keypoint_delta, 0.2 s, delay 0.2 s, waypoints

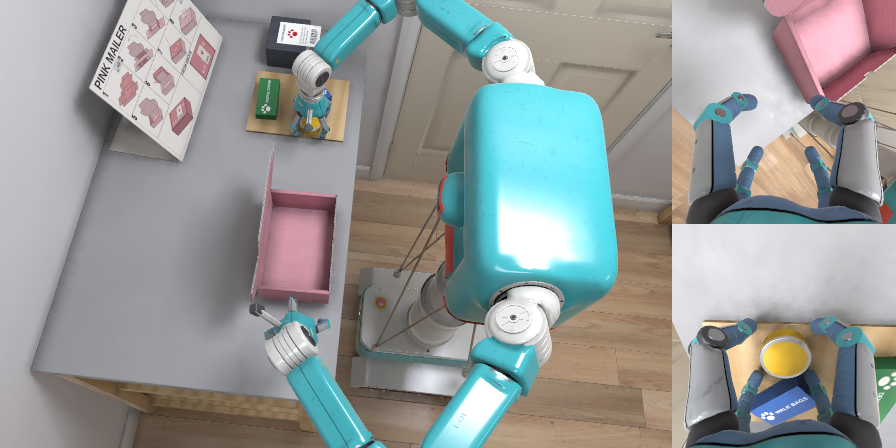R -5 1238 855, 0 100 0, -66 0 76, 79, tips 0 -46 123, 46 0 124, 0 46 123, -46 0 123. L -22 1126 283, 3 92 40, -20 -39 90, 77, tips 0 45 124, 46 0 124, 0 -45 123, -46 0 123. Base. Camera 2115, 4 91 41, 100 -5 0

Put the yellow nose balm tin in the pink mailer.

R500500500479500524522500476t500518500i482500500m500483500r517500500 L499500501500498503502502495t500500500i500500500m500500500r500500500 B500500500
